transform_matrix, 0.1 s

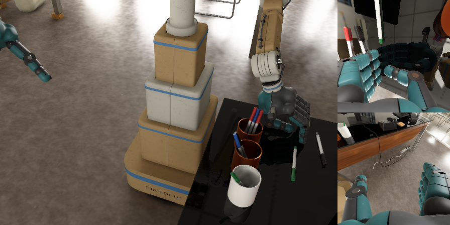R 592 -314 248, 54 55 -64, 78 -61 13, 156, tips 0 -96 181, 43 93 184, 14 93 184, -14 93 184, -43 93 184. L 251 468 4, 1 45 -89, -1 -89 -45, 15, tips 0 -12 165, 43 -53 184, 14 -53 184, -14 -53 184, -43 -53 184. Camera 1067 342 744, -69 -26 -68, -35 94 0
right matrix: 0.321 0.781 0.536 0.592 0.566 -0.612 0.552 -0.314 0.759 0.126 -0.639 0.248; gripper: 0.156; thumb: 0.000 -0.096 0.181; index: 0.043 0.093 0.184; middle: 0.014 0.093 0.184; ring: -0.014 0.093 0.184; little: -0.043 0.093 0.184
left matrix: 1.000 -0.007 0.010 0.251 -0.010 -0.895 0.446 0.468 0.006 -0.446 -0.895 0.004; gripper: 0.015; thumb: 0.000 -0.012 0.165; index: 0.043 -0.053 0.184; middle: 0.014 -0.053 0.184; ring: -0.014 -0.053 0.184; little: -0.043 -0.053 0.184

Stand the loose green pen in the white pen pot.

right matrix: 0.320 0.781 0.537 0.592 0.567 -0.612 0.552 -0.314 0.759 0.128 -0.638 0.247
left matrix: 1.000 -0.006 0.012 0.256 -0.010 -0.904 0.428 0.476 0.008 -0.428 -0.904 0.010; gripper: 0.018; thumb: 0.000 -0.008 0.166; index: 0.043 -0.052 0.184; middle: 0.014 -0.052 0.184; ring: -0.014 -0.052 0.184; little: -0.043 -0.052 0.184
